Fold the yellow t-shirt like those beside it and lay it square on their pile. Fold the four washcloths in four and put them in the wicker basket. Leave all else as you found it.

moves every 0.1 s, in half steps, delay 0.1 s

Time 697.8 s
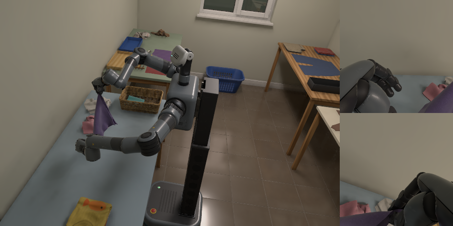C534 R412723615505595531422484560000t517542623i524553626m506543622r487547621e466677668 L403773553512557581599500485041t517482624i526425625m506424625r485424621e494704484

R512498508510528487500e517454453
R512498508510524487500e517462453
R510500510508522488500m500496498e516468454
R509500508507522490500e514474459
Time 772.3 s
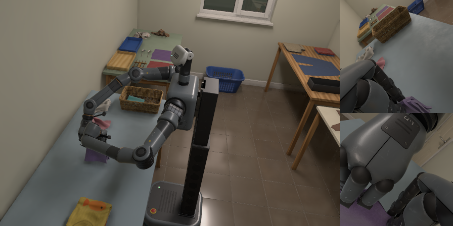C534 R401782566500600500486500401000t517532623i524548624m506548625r487547621e462705648 L423783564501600500493500400003t516468624i524450625m506447625r487452621e488732491

hold
hold
hold
hold
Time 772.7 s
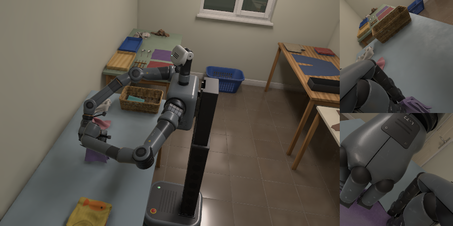C534 R401782566500600500486500401000t517532623i524548624m506548625r487547621e462705648 L423783564501600500493500400003t516468624i524450625m506447625r487452621e488732491

hold
hold
hold
hold
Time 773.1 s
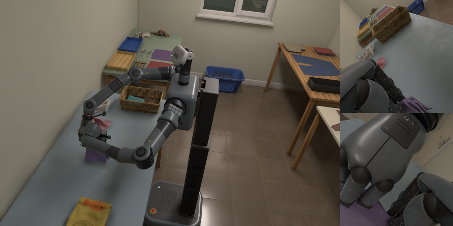C534 R401782566500600500486500401000t517532623i524548624m506548625r487547621e462705648 L423783564501600500493500400003t516468624i524450625m506447625r487452621e488732491

hold
hold
hold
hold
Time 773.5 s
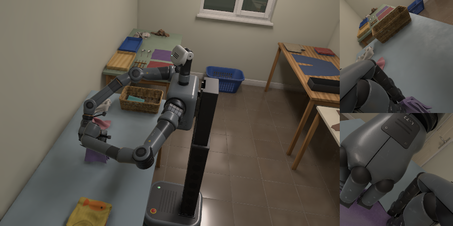C534 R401782566500600500486500401000t517532623i524548624m506548625r487547621e462705648 L423783564501600500493500400003t516468624i524450625m506447625r487452621e488732491

hold
R502508507 L503508506
R503518514497502500500 L505518515497502500500
R505526521494504500500 L506524522496504502500
R505526530494504500500 L505524527494504503500
R507524537493502502500 L505522535492502503500
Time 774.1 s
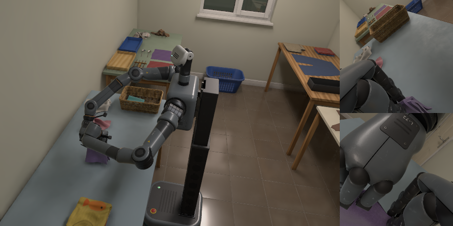C534 R402786570500600498484498401000t517532623i524548624m506548625r487547621e461706654 L424787567500600498491498400003t516468624i524450625m506448625r487452621e486734493

R507520542489502503500 L507518542489502503500
R508518549486502503500 L508516549486502503500
R509516558484502502500 L510516553484502502500
R509520561482502502500 L510518556482502502500
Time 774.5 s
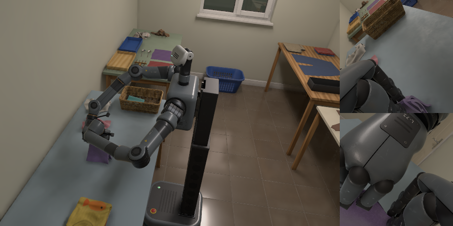C534 R404790579498599489483489402000t517532623i524548624m506548625r487547621e461710669 L425791576498599489490489401003t516468624i524450625m506448625r487452621e480736498

R509526561476500502500 L509524558477502503500e455516545
R510534559475500504500 L510530559473500505500
R509536558472500504500 L511532558472500504500
R509536552472500504500 L510532553472500504500
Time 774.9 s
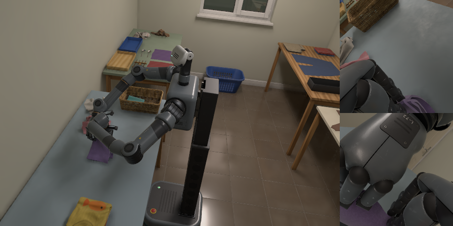C534 R405796591496596472482471406000t517533623i524549624m506549625r487547621e467724686 L427797587496596471490471405003t516468624i524450625m506448625r487452621e470739509

R508536549472500504500 L508532546472500504500
R507534542472500504500 L508530541470500505500
R505534538472500504500 L507530537472500506500
R505532535473500505500 L507530537473500505500
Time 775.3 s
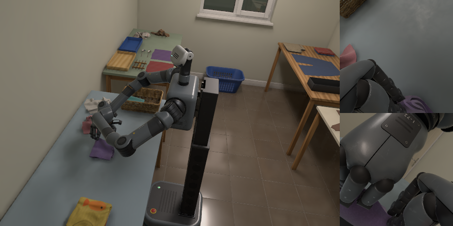C534 R407802600493587452484451414000t517533623i524549624m506549625r487547621e476740692 L428803597493587451491451413003t516469625i524451625m506449625r487452621e461740523

R508530535475500504500 L507528537475502504500
R507528537476500505500 L507526537476502502500
R507528537477500503500 L508526535477500503500
R505524532480500503500 L507524534480500503500
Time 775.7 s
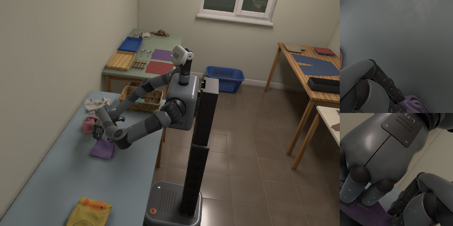C534 R408808607490576436485435425000t517533623i524549624m506549626r487547621e483750692 L429809604491576436492435424003t516469625i524451624m506449624r487452621e456742538

R505522530482500502500 L505520530483500503500
R504518525484500502500 L505518527484500502500
R503514520487500502500 L505514521487500502500
R503508511 L502508513493500502500
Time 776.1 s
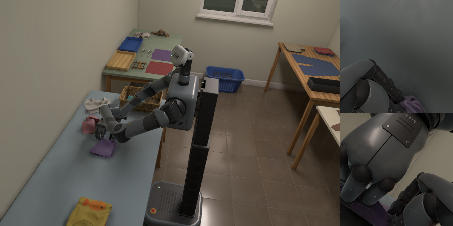C534 R409812613489567427487426434000t517534623i524549625m506549626r487547621e485755688 L430813610490567426494426433002t516469625i524452624m506449624r487452621e455742550

L502502504
hold
hold
R500500500t503528489m500490494 Lt505464486
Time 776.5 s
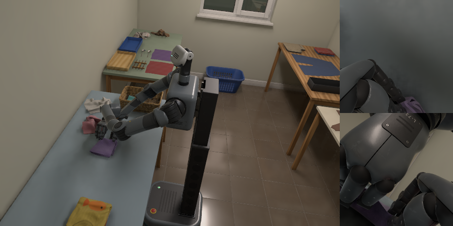C534 R409813614489566426487425435000t517534623i524549625m506549626r487547621e485755687 L430814611489566425494425435002t516469625i524452624m506449624r487452621e455742551

Rt502520493i499491496m500497496r500505501 Lt503473491i499509496m500503498r500495500
R500500503t501504498i501508501m500511500r499510500 L500500503t501492497i501493500m500491500r499490500
R500500503t500492500i502517500m500514499r498519500 Lt501505499i502482500m500483501r498481500
Rt500489501i502517499m500517500r499516501 L500498503t501508499i502482500m500485500r499487500
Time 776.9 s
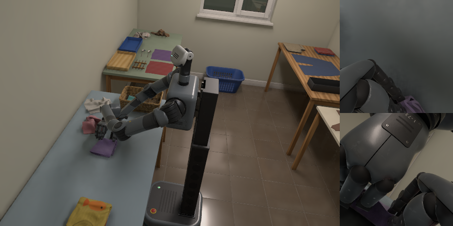C534 R409813614489566426487425435004t517535622i524555625m506555625r487555621e485755687 L430814611489566425494425435006t516467624i524446625m506443625r487445621e455743551

R501500501i501514499r499511500 Lt501509500i501485499m500489500r499492500
R501500501499498501500t500496501i501505500m500506500 Lt500504500i501494500m500497500r500495500
Rm500501500 Li500499500
R500500500500500500500i500499500 L500500500i500502500m500501500
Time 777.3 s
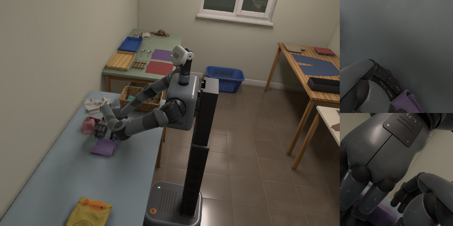C534 R409813615489565425488424436029t517524624i526570625m506569625r485569621e485755687 L430813611489566425494425435029t517476624i526429624m506430625r486433621e455742551

Lt500499500i500502500
hold
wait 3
L499500501
hold
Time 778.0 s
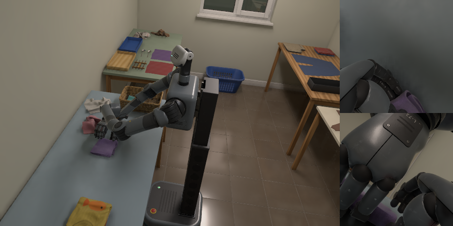C534 R409813615489566425487425436028t517525624i526569624m506569625r485569621e485755687 L430813611489566425494425435027t517475624i525432625m506431625r485431621e454742551

hold
hold
R502496513 L505496513500502500500
R504490525 L506490525
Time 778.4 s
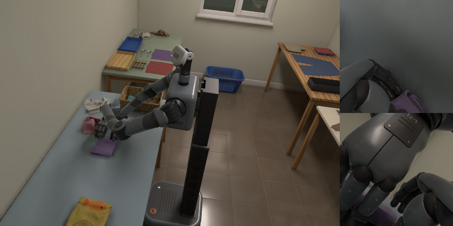C534 R409813615489566425487425435028t517525624i526569624m506569625r485569621e485755688 L430813612489566425494425435027t517475624i525432625m506431625r485431621e454742552

R504478534506500500500 L507478534506500500500
R504468531510500498500 L505468532513500498500
R505462524514500497500 L505460521517498500500
R505462515514500497500 L503456508520496499500
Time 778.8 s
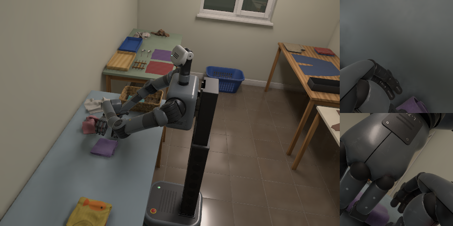C534 R410807622490571430486429431028t517525624i526569624m506569625r485569621e487749698 L432807619489571431494430429027t517475624i525432625m506431625r485431621e454741553

R503466511514500500500 L504456496523496499500
R503472508513500501500 L508456488524494501500
R502474507511500500500e495462526 L514456485527492501500
R504478507513500498500e496462524 L516454483528490499500
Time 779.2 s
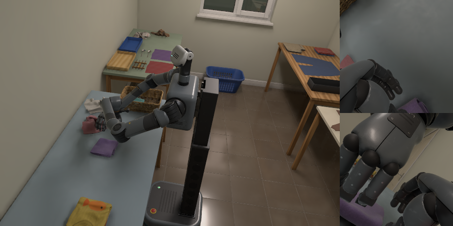C534 R410801624490577437486437424028t517525624i526569624m506569625r485569621e487742706 L433798618492583445497444417027t517475624i525432625m506431625r485431621e455741541

R504478504514500500500 L519456477530490501500
R504482501514500500500 L520460473530490501500
R504486498513500498500 L519462468528488502500
R503488497513500498500 L516462463527484501500
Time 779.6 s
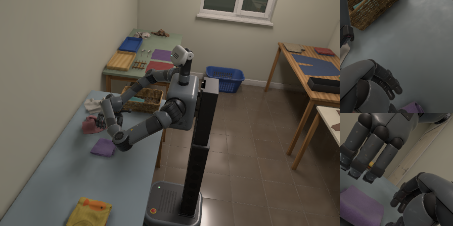C534 R411797625490584446485445418028t517525624i526569624m506569625r485569621e487735709 L438790613494593464505464407027t517475624i525432625m506431625r485431621e461741524

R503490497513500498500 L513464452527482501500
R503490497511500497500 L514466439527480501500
R505492494511500497500 L514468427527480501500
R505492494510500498500 L512470420527480501500
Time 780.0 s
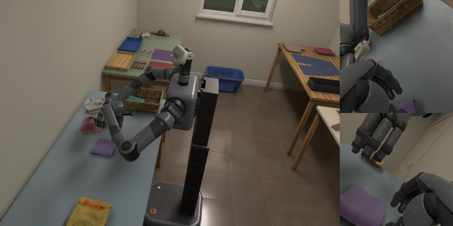C534 R412796625492588454484453413028t517525624i526569624m506569625r485569621e485730710 L441782602497599483518484403027t517475624i525432625m506431625r485431621e474739504

R505492494510500498500 L508476416527480501500
R504496496510500498500 L506480415525480499500
R505496494510500498500 L502488416524480501500
R505498494511500497500 L499494419523482502500
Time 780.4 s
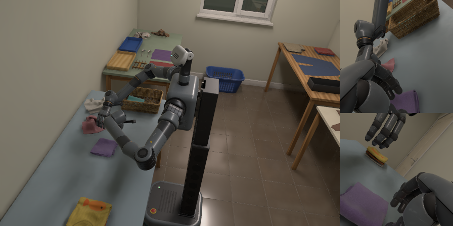C534 R413795624493592460484460410028t517525624i526569624m506569625r485569621e483725711 L443777585497600502532503405027t517475624i525432625m506431625r485431621e496729486

R504498493510500498500 L498500424516484501500
R505502491510500498500 L497502428510486501500
R507506490510500498500 L495504432506488503500
R505506491508500500500 L495504432503488503500
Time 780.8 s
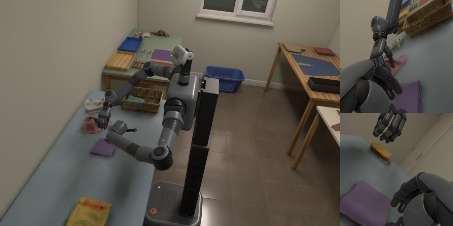C534 R414796622494594468483467407028t517525624i526569624m506569625r485569621e481722710 L443777570494599512542513410027t517475624i525432625m506431625r485431621e513720480

R507506490507500498500 L495502435503488503500
R507506490507500498500 L494500439504490501500
R507508490507500498500 L494502445503492500500
R505508491507500498500 L496502449501492501500
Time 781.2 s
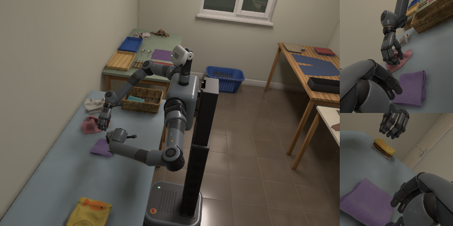C534 R416797621495596473483473405028t517525624i526569624m506569625r485569621e479719708 L442777557492599514548516414027t517475624i525432625m506431625r485431621e525721480

R503506491 L495502456501492501500
R504506493504500498500 L496500463501494501500
L498500479
R501500499
